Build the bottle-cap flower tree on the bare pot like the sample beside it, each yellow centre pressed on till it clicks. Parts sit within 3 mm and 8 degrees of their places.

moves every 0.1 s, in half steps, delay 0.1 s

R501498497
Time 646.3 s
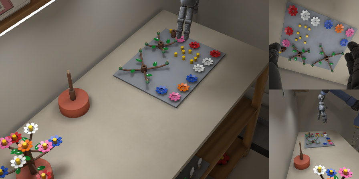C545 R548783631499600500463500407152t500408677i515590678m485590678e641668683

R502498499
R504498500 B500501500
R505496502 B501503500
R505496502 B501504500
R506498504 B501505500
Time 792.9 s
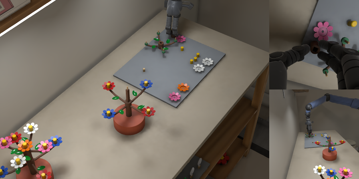C545 R539835686499600498469498405017t500479677i515519678m485519678e642713683

Ri500498499m500499499
Rt500505498i500497498m500498498
Rt500507497i500497498m500498498
Rm500496499
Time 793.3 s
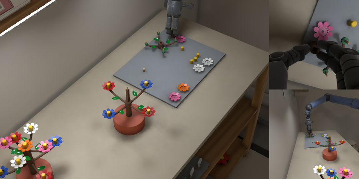C545 R539835686499600498469498405014t500480677i515517678m485517678e643713683

R501488497t500506498i500496499
R501478497
R501472497e498488496
R501470497
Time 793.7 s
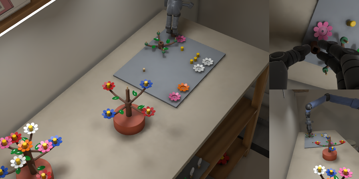C545 R539833686499600498469498405013t500481676i515517678m485517678e643712682

R501466497
R501468497
R502480499
hold
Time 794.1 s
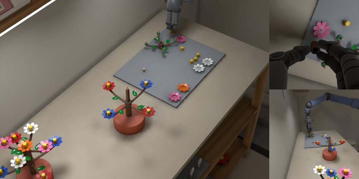C545 R539827686499600498469498405013t500481676i515517678m485517678e644709682

R501496497
hold
hold
hold
R500482496
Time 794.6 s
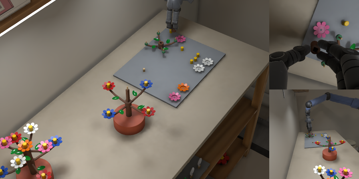C545 R539826686499600498469498405013t500481676i515517678m485517678e644709682

R500466491
R502446477
R505432458e505472491
R502426437e501466488
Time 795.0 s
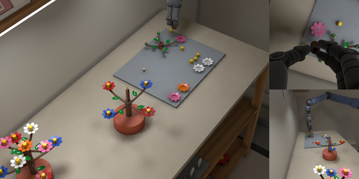C545 R539818683499600498469498405013t500481676i515517678m485517678e645706681

R498428421e494468487
R492434413e486470484
R488442408500502500500e478472482
R484448406e474474481
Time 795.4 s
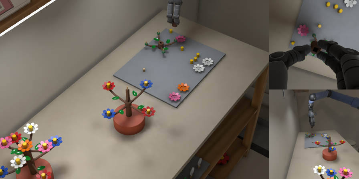C545 R537803666499600498469498405013t500481676i515517678m485517678e645698678

R482450405e467470478
R479452404e463448464
R476456403e459446460
R474458402497500499500e457464465
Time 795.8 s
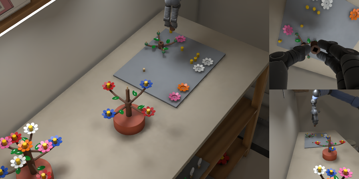C545 R533793645498600499468498405013t500481676i515517678m485517678e639689672

R472464403e454478468
R468466404e452480468
R466466403498502501500e448480465
R463468402e444482460
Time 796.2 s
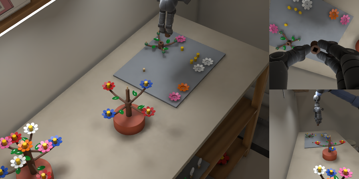C545 R526785624499600498468497405013t500481676i515517678m485517678e629681664

R461470403e447466448
R459472404e448456436
R458472405e446468441
R456476406e442484448
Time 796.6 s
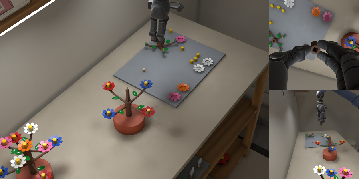C545 R516779603499600498467497406013t500481676i515517678m485517678e617672652

R450480408e438492447
R448482407498502501500e438496443
R446484408e437500441
R444488409e436502439
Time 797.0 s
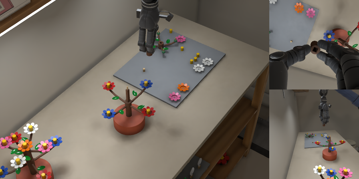C545 R505776583498600497466497406013t500481676i515517678m485517678e603668638

R441492413498500501500i500495498m500495498e434504436
R435496413e435510431
R435502418e434516429
R439512427e439520436
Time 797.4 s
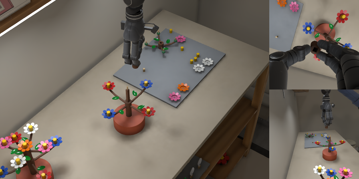C545 R491775564499600496466496406013t500481677i515517678m485517678e589668622

R445516440e447522443
R461518459
R477514475
R492506488
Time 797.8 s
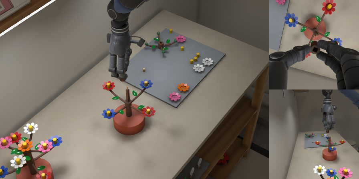C545 R480778553499600496466496406013t500481677i515517678m485517678e577672609

hold
R503498496
hold
hold
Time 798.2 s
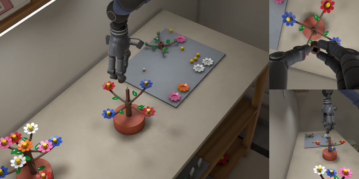C545 R479779552498600496466496406013t500481677i515517678m485517678e576673608

hold
R514502493500504500500
R527506487502506499500
R527518487503506501500
R519528489503504501500
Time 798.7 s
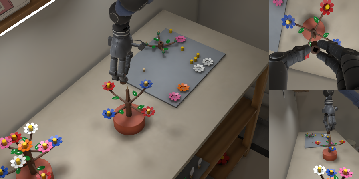C545 R482780551498600497464496407013t500481677i515517678m485517678e577673610

R512532492
R503526496499502498500
R501518497
R503510496500500500500e495506498
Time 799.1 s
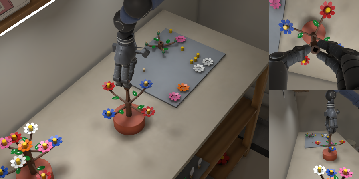C545 R484787550498600498462497408013t500481677i515517678m485517678e575677612

R503508496
R503506496
R501504497
hold
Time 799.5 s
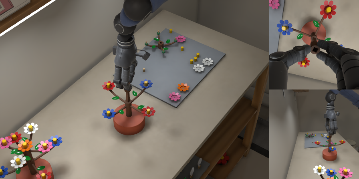C545 R484789550498600497462497408013t500481677i515516678m485517678e575677612

R501498497
hold
R501500497
R501510497
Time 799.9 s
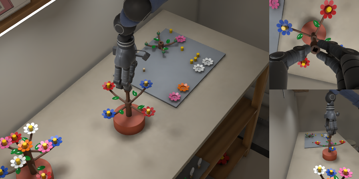C545 R484790550498600497462497408013t500481677i515516678m485517678e575678612

R501524497t500504499m500496499
R501538497i500496499
R501546497m500497499
R501544497
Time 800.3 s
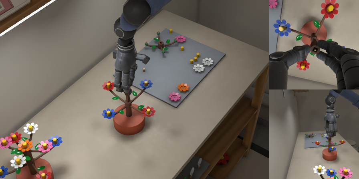C545 R484795550498600497462497408013t500481677i515516678m485517678e573681613

R501534497e487522501
R501520497e493512499
R501510497t500503499i500497499m500498499
R501504497t500501500i500499500m500499500
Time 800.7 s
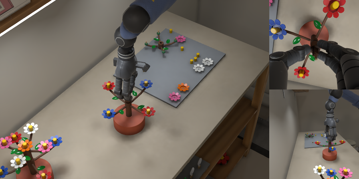C545 R484803550498600497462497408013t500481677i515516678m485517678e571685614

Rt500499500i500501500m500501500
Rt500498500i500503500m500502500
Rt500497500i500504500m500504500
R502498499t500496500i500505500m500505500
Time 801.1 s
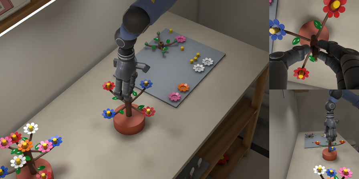C545 R484804550498600497462497408016t500479677i515518678m485518678e571685614

Ri500505500
hold
hold
hold
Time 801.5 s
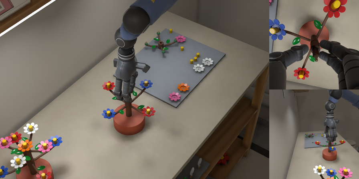C545 R484804550498600497462497408025t500475677i515523678m485523678e571685614

hold
R501490497
R501484497
R503480496
R503480496
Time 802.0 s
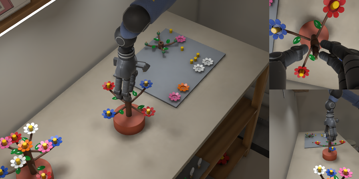C545 R484802550498600497462497408025t500475677i515524678m485523678e572685614

R501486497
hold
hold
R501484497
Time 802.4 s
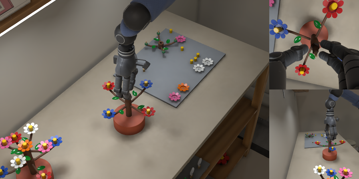C545 R484800550498600497462497408025t500475677i515524678m485523678e572683614

R501470497
R503454496
R501446497e510472489
R501452497
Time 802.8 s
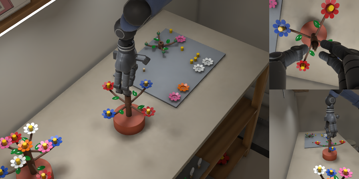C545 R484793550498600497462497408025t500475677i515524678m485523678e574681613

R501464497
R501482497
hold
hold
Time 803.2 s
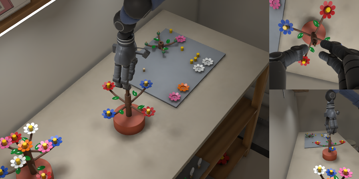C545 R484787550498600497462497408025t500475677i515524678m485523678e576676612

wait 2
Rt500497501i500503501m500504501
Rt500481505i500519505m500520505
Rt500460506i500543505m500544505
Rt500446501i500551502m500551502
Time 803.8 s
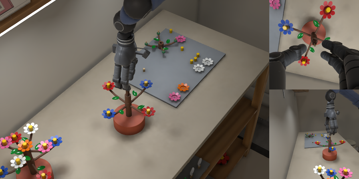C545 R484787550498600497462497408044t500465680i515533682m485533682e576676612

Rt500451495i500549495m500549495
Rt500471494m500531494
Rt500485495i500516495
Rt500493498m500506498
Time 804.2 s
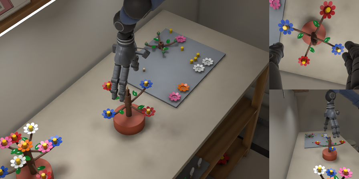C545 R484787550498600497462497408151t500412678i515586680m485587679e576676612

Rt500495498i500503499
R498500501t500507499i500493499m500492499
R490504507t500513500i500488500m500489500
R482504513500496500500t500512500m500489500
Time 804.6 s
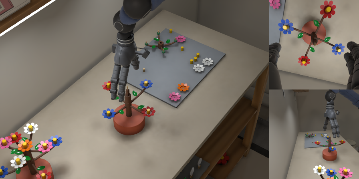C545 R484788551498600497462497408151t500412677i515586678m485585679e576676612

R474498519500490500500t500510500i500489500m500490500
R473492522500484500500t500507500i500489500m500490500
R476488520501476502500t500507500i500489500m500490500
R479488516501472502500t500506500i500489500m500490500
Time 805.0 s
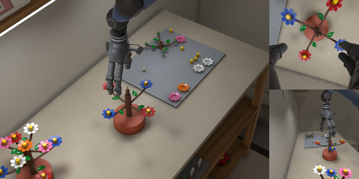C545 R478788555499600497471497404124t500425677i515571678m485572679e574677610

R481486516500472500500t500506500i500489500m500490500
R480490514500472500500t500507500i500489500m500490500e493492477
R482492513501476502500t500508500i500489500m500490500
R485494511501480502500t500508500i500489500m500489500
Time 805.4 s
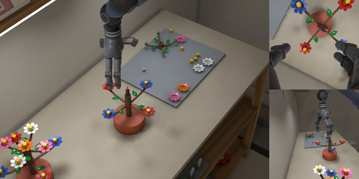C545 R473786559499600497493497400104t500432677i515558678m485560679e574675607

R487498510500482500500t500508500i500488498m500489500
R489502510500482500500t500508500i500488493m500489497
R490504507500482500500t500509500i500489489m500489492
R492506506503482501500t500509500i500495493m500490489
